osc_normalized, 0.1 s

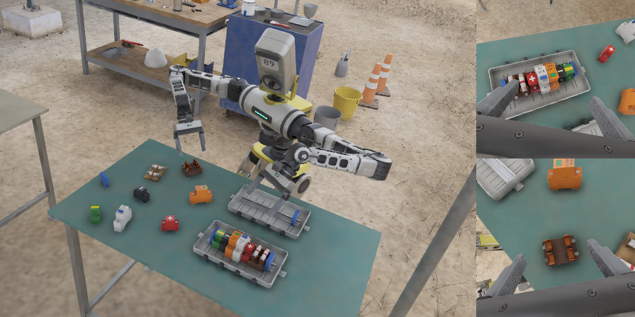R 370 -118 99, 11 56 -82, 98 -19 0, 96. L 431 338 187, 64 -9 -77, -14 -99 0, 110. Base. Camera 1236 976 1067, -59 -56 -58, -74 66 12

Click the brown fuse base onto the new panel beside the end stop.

[0.001, -0.005, -0.035, 0.000, 0.005, 0.011, -0.74, 0.000, 0.000, 0.000, 0.000, 0.000, 0.000, -1.00, 0.000, 0.000, 0.000]
